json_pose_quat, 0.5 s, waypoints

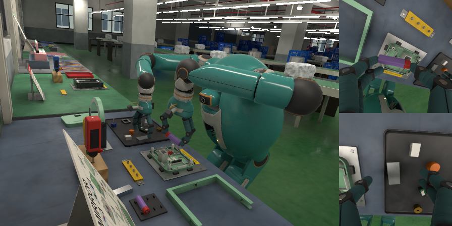R 454 -31 58, 1 0 -100, 29 -96 0, 94, tips 0 -56 146, 12 55 147, -12 55 147. L 418 260 164, -1 -22 -98, 58 -79 18, 55, tips 0 37 145, 12 -40 147, -12 -31 146. Base. Camera 708 931 483, -35 -88 -31, -94 33 9
{"right": {"position": [0.454, -0.031, 0.058], "rotation": [0.002, 0.989, 0.146, 0.003], "gripper": 0.094, "thumb": [0.000, -0.056, 0.146], "index": [0.012, 0.055, 0.147], "middle": [-0.012, 0.055, 0.147]}, "left": {"position": [0.418, 0.260, 0.164], "rotation": [0.105, 0.946, 0.303, -0.038], "gripper": 0.055, "thumb": [0.000, 0.037, 0.145], "index": [0.012, -0.040, 0.147], "middle": [-0.012, -0.031, 0.146]}, "base": [0.000, 0.000, 0.000]}

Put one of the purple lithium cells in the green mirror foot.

{"right": {"gripper": 0.095}, "left": {"position": [0.382, 0.163, 0.188], "rotation": [0.003, 0.986, 0.166, 0.002], "gripper": 0.040, "thumb": [0.000, 0.030, 0.144], "index": [0.012, -0.031, 0.146]}}
